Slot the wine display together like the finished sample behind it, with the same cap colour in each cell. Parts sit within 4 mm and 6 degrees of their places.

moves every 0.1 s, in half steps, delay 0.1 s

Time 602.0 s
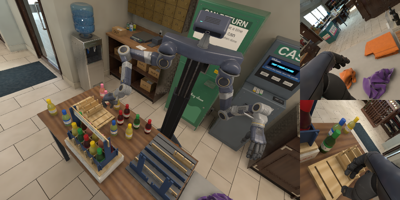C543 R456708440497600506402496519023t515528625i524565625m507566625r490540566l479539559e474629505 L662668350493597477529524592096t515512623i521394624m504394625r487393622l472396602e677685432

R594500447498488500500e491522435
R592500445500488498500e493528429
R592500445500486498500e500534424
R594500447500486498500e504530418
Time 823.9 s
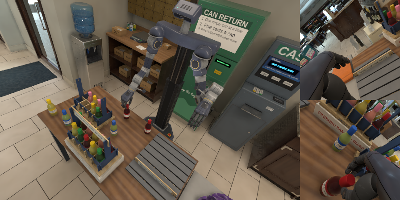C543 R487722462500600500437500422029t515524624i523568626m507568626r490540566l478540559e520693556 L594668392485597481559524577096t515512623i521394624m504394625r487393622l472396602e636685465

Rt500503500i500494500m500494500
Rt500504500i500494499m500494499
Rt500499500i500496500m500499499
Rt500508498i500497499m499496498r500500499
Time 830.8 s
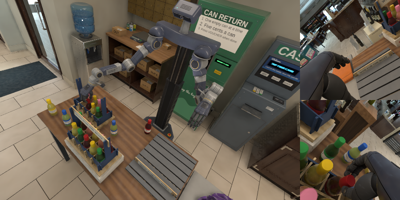C543 R409717461497600501436499423019t515528624i524562625m506561625r490543556l478542551e480671537 L594668392485597481559524577096t515512623i521394624m504394625r487393622l472396602e636685465

hold
Lr500502500
Li501500500m501500500r500520501l501508504
Li502500500r501552487l503537506
Lm502500500r502563458l507561486
Li502500500r502544447l506555457
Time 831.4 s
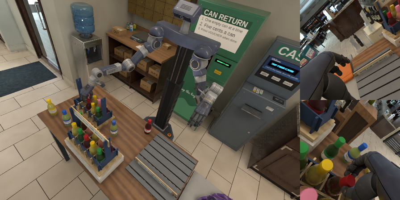C543 R408717461497600501436499423019t515528624i524562625m506561625r490543556l478542551e480671537 L594668392485597481559524577096t515512623i522395624m505394625r488430617l473419609e636685465

Lr502516459l505528452
Lr501502485l501504471
Ll500499491
R502500502t502517495i498492497m500492497 Lt500496501i500507501m500504500r500499497l500500497
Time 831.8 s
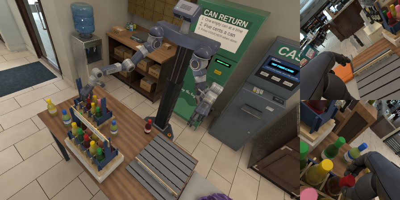C543 R409717461497600501436499423019t515528624i524562625m506561625r490543556l478542551e480671537 L594668392485597481559524577096t515512623i524395624m506394625r490461569l479461561e636685465

Rt500506499i499497499m500497499 Lt500488501i500515501m500512500
Rt500499500i500501500m500501500 Lt500489501i500514501m500512500r500499497l500500499
Rt500498500i500502500m500502500 Lt500487500i500511500m500512500
R502496502t500497500i500503500m500503500 L500500504t500488500i500511500m500512500
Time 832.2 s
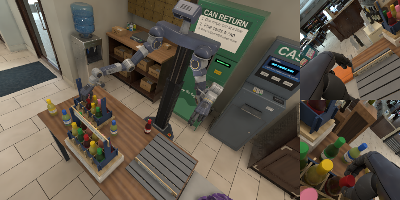C543 R409717460496600501436499423022t514526625i524563625m506563626r490543556l478542551e480671537 L594668392485597481559524577079t515501624i524409626m506405625r490460566l479461559e636685465

R502480502t500496500i500504500m500504500 L487506511t500487500i500511500m500512500
R502456502t500492500i500510500m500511499r500498504l500498504 L472516519502500498500t500487500i500511500m500512500
R503430508t500495500i500508500m500509499r500499503l500499503e485488509 L453528529504502496500t500488500i500505500m500512500
R510416521498500500500r500498507l501498506 L438536538507502495500t500496500i500505500m500505500
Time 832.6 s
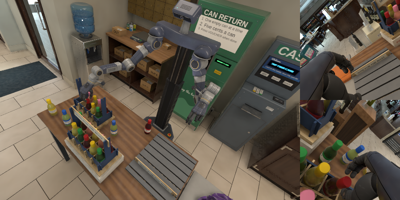C543 R409713460496600501436498423031t514522625i524568625m506568626r490542556l478542551e480670537 L591670394486597482559523577054t515488624i524421626m506418625r490460566l479461559e634686466

R523426551496500502500m501501500r500499504l500500503 L429540543507500495500t500498500i500503500m500505500
R534444580494500503500t501501500l500500503 L425542547507500495500t500501500i500501500m500501500
R541452593494502503500r500500502l500500502 L423542546507502495500t500494499i500503499m500504499r500500499l500500499
R543452593492502503500r500500502 L423542546507502495500t500498500i500501500m500501500r500501500l501500500
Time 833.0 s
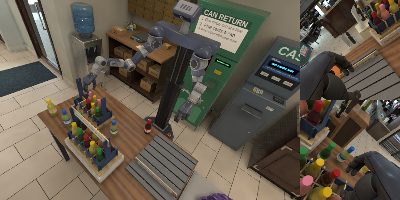C543 R414696473494600497436494424039t515519624i524573625m506574625r490540562l478540557e481675545 L573680404490599488561516578043t515483624i524425626m506425625r490460566l479461559e627690472

R543452591491500505500r500500502 L425546545507502495500t500494499i500504499m500503499r500500499l500500499
R541454591494500503500r500500502l500500501 L425546543507502495500t500501500i500499500m500499500r500500501l500500501e485504511
R541454591494502503500r500500502 L425544545507502495500i500499500e490500499
R543452591494502503500 L425544545507502495500
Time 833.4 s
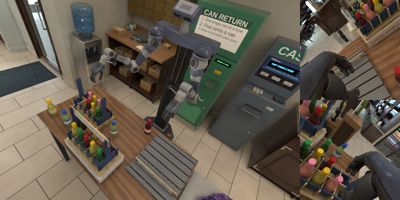C543 R422686490490599491436487425038t515520624i524573625m507574625r490540565l478540558e491683555 L558689413494600492563510577035t515478624i524428625m506428625r490460566l479461559e621692476

R543454591494500503500l501499501 L423544544507502495500
R541454591494500503500 L427546543506500497500r500500499
R539456586494500503500 L438550536506500497500
R536458580494500503500 L453554529
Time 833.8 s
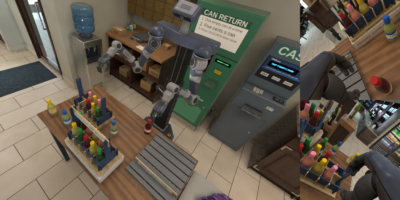C543 R432675512486598485435479426038t515520624i524573625m507574625r490540566l479539560e499687561 L539701424499600498563502577039t515480624i524426625m506426625r490460566l479461560e618691472

R528468561496502502500e506502521 L474548517502502498500
R520478540498500500500 L493538507
R512488521498500500500 L500520502500500502500
hold
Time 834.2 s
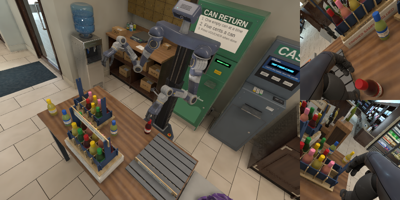C543 R436668524484597482435476428038t515520624i524573625m507574625r490540566l479539560e501688565 L534711427501600500564500577039t515480624i524426625m506426625r490460566l479461560e617692474

hold
L504498498
hold
hold
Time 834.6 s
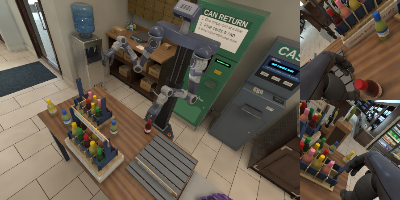C543 R437668524484597482435476428038t515520624i524573625m507574625r490540566l479539560e501688565 L534711427500600500564500577039t515480624i524426625m506426625r490460566l479461560e617692476

R504498502
R506498501
hold
hold
hold
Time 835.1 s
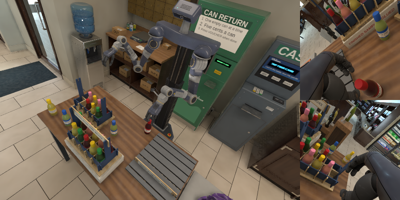C543 R437668524484597482435476428038t515520624i524573625m507574625r490540566l479539560e502688565 L534711427500600500564500577039t515480624i524426625m506426625r490460566l479461560e617692476

L502514500
L502528498
L502536500
L502540500
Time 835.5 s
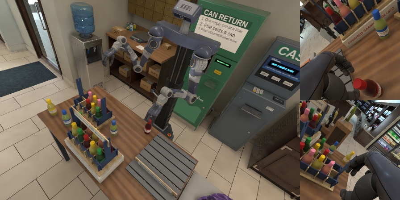C543 R437668524484597482435476428038t515520624i524573625m507574625r490540566l479539560e502688565 L534714426500600500564500577039t515480624i524426625m506426625r490460566l479461560e617693478

L502536500
L502526502
L502514500
hold
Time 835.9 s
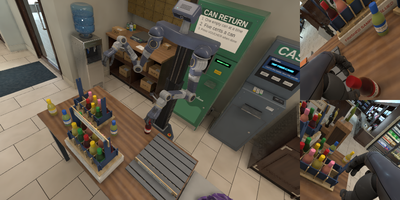C543 R437668524484597482435476428038t515520624i524573625m507574625r490540566l479539560e502688565 L534722426500600500564500577039t515480624i524426625m506426625r490460566l479461560e616693484

hold
hold
Lt500496500i500505500m500504500
hold
hold
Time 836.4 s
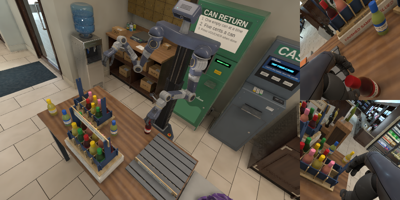C543 R437668524484597482435476428038t515520624i524573625m507574625r490540566l479539560e502688565 L534722426500600500564500577036t515479624i524428625m506428625r490460566l479461560e616693484

Lt500497500i500505500m500504500
Lt500497500i500505500m500504500
Li500505500
Lt500497500i500505500m500504500
